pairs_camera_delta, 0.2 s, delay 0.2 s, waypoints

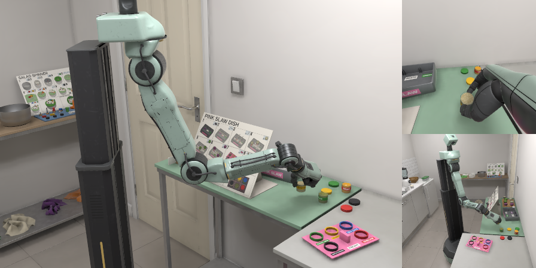R 411 200 1859, -8 66 75, 97 -11 20, 18, tips 20 30 148, 20 82 150, 8 53 77, -14 50 70. Base. Camera 891, -4 -94 -33

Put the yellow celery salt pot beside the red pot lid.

position x=+52 y=+27 z=-80 rotation rx=+0.1 ry=+8.0 rz=+2.8 grip=-15 thumb thumb_x=+0 thumb_y=+7 thumb_z=-2 index index_x=+1 index_y=-6 index_z=-1 middle middle_x=+0 middle_y=+1 middle_z=-1 ring ring_x=+0 ring_y=+1 ring_z=-2 | base forward=+0 left=+0 turn_left=+0.0
